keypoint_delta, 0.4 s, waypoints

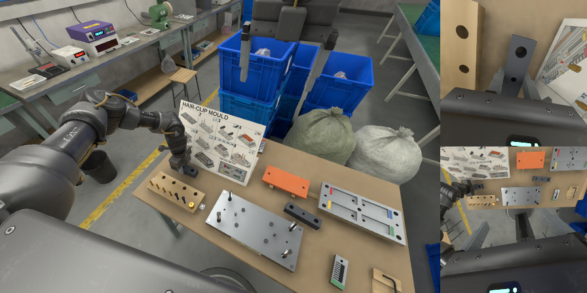R 105 167 315, 0 100 0, 96 0 -29, 110. L -179 731 493, 0 100 0, 42 0 91, 36. Base. Camera 755, 0 76 66, 100 0 0

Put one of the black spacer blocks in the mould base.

R500500500 L502454498485499468515499533 B500500500
